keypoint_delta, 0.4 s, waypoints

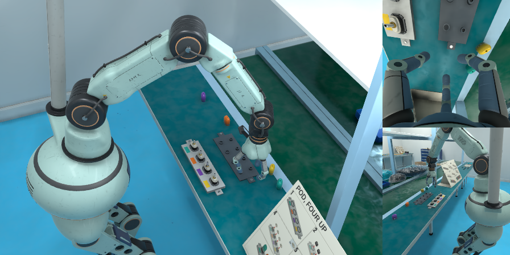R 228 1264 1130, -1 100 0, 100 1 1, 59, tips 0 -45 147, 29 17 147, -29 17 147. Base. Camera 1348, 1 69 73, 100 -1 0

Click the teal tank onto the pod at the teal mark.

R553500497520500510481500492t500513500i492496499m508496499 B500500500
